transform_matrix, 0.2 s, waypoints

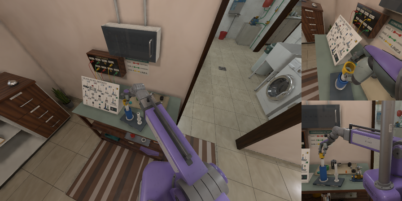R 542 410 259, -17 30 -94, 87 49 0, 34, tips 15 19 122, 24 68 123, 6 68 123, -8 28 65, -17 31 57. Base. Head 4 49. Camera 33 178 863, 65 4 -76, 7 -100 0
matrix: -0.463 0.870 -0.171 0.542 0.815 0.493 0.303 0.410 0.348 0.000 -0.938 0.259; gripper: 0.034; thumb: 0.015 0.019 0.122; index: 0.024 0.068 0.123; middle: 0.006 0.068 0.123; ring: -0.008 0.028 0.065; little: -0.017 0.031 0.057
base: 0.000 0.000 0.000
head: 0.068 0.856

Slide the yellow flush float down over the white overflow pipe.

matrix: -0.463 0.870 -0.171 0.543 0.819 0.493 0.294 0.410 0.340 -0.004 -0.941 0.255; gripper: 0.020; thumb: 0.016 0.034 0.119; index: 0.023 0.060 0.122; middle: 0.006 0.060 0.121; ring: -0.008 0.028 0.064; little: -0.016 0.030 0.058
